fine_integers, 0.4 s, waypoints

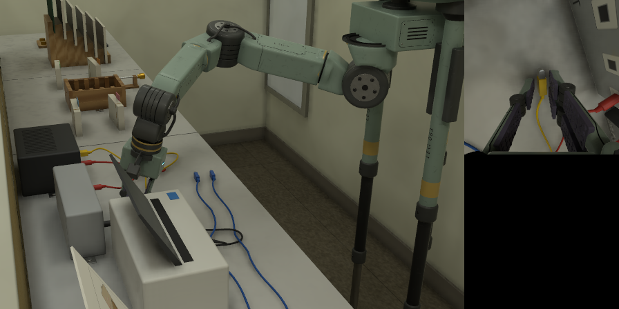R 822 57 27, 19 -17 -97, 84 -48 24, 21. Base. Camera 1047 1262 666, -32 -86 -39, -94 35 1
82207,5654,2678,25111,14508,1169,2132,0,0,0

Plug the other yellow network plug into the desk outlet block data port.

80847,5568,5337,24250,14052,2289,2132,26,-4,2
